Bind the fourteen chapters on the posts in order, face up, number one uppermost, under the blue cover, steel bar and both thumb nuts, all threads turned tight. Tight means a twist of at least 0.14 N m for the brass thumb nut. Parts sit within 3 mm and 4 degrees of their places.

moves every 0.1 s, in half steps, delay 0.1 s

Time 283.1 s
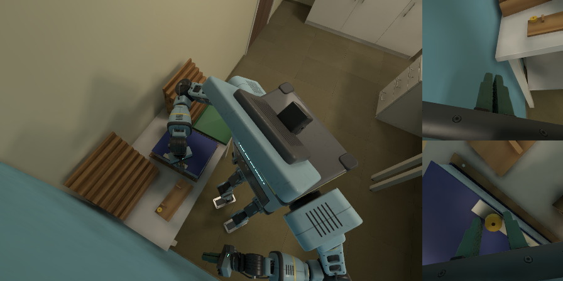C560 R472763359500600500419500442034e476702435 L503753250411544513539557572003e628729236

R500500500500392500500
R500500503500390500500
R500500500500390500500
R500500500500392500500
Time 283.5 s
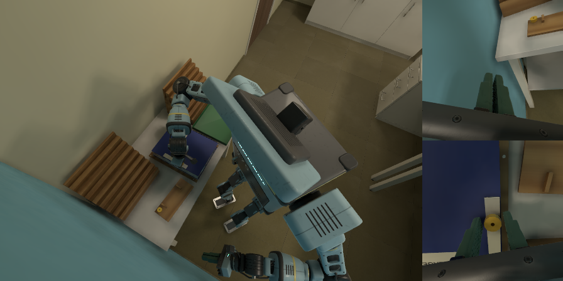C560 R472763359500600500488500401034e474699435 L503753250411544513539557572003e628729236

R500500500500390500500
R500500500500390500500
R500500500500390500500
R500500500500406500483
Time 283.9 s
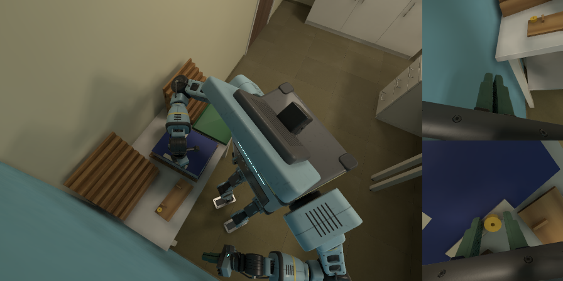C560 R472763359500600500565500424034e472696435 L503753250411544513539557572003e628729236

R500500500500482500500
R500500500500566500500
R500500500500602500500
R500500500500608500500e506508500
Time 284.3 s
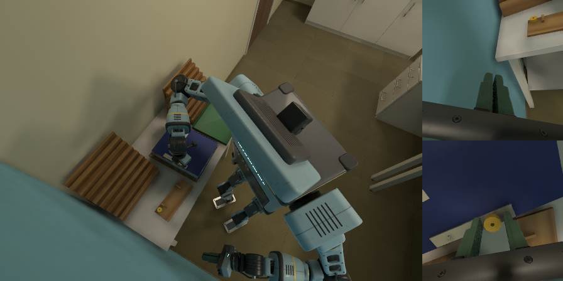C560 R472763359500600500568500427034e472696435 L503753250411544513539557572003e628729236

R500502500500610500500
R500502500500608500500
R500500500500608500492
R500500500500608500500
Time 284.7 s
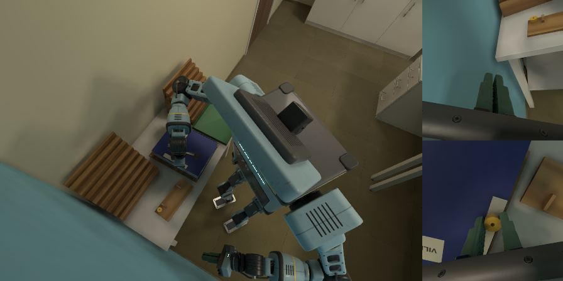C560 R472763359500600500483500401024e475700435 L503753250411544513539557572003e628729236

R500500500500610500500
R500500500500604500500
R500500500500578500500
R501500502500552500500
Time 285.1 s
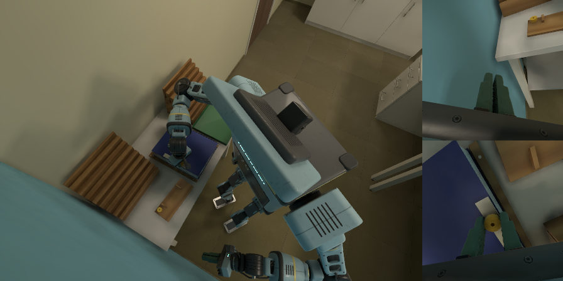C560 R472763358500600500419500442024e477703435 L503753250411544513539557572003e628729236

R501500502500538500500
R501500502500536500500
R501500502500536500500
R501500502500540500500
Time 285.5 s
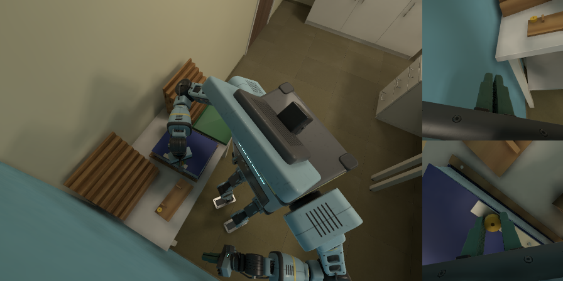C560 R472763358500600500405500469024e478704435 L503753250411544513539557572003e628729236

R501500502500566500500e503504500
R501500502500594500500
R501500502500606500500
R501500502500608500500
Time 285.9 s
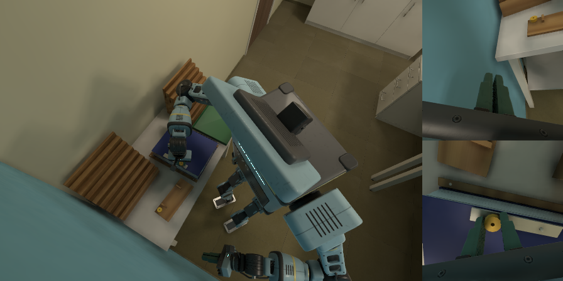C560 R472763358500600500403500525024e479706435 L503753250411544513539557572003e628729236

R501500502500610500500
R501500502500610500500
R501500502500608500500
R501500502502608499500
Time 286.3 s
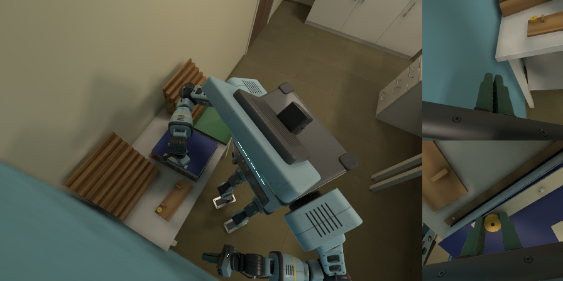C560 R471763358500600499453500588024e483711435 L503753250411544513539557572003e628729236

R501500502500608500500
R501500502500608500500e519522497
R503500500500608500500
R503500500500608500500
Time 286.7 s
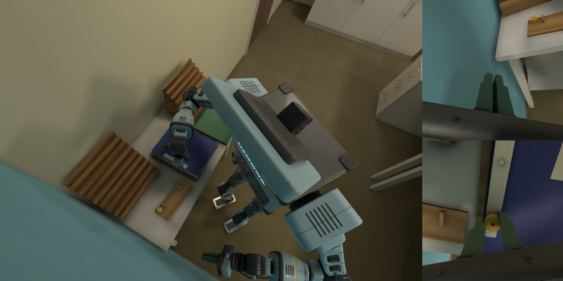C560 R471763358500600500533500594024e487717434 L503753250411544513539557572003e628729236

R503500500499608498500
R503500500499608498500
R503500500502608499500
R503500500502602499500e530532482
